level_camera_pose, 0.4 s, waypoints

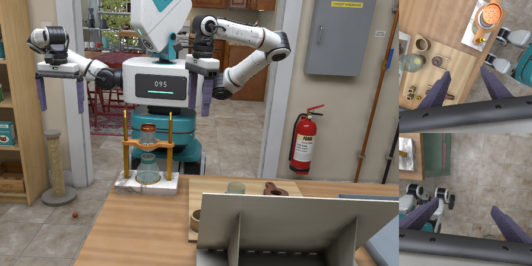R -485 376 1171, 0 100 0, -100 0 6, 128. L 12 309 1031, -3 100 -1, -52 0 86, 73. Base. Camera 608, 2 36 93, 100 -5 0
R379594543500600500400500506128 L503577508497600499448500586073 B500500500

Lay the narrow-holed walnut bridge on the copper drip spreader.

L533593504497600497417500556108
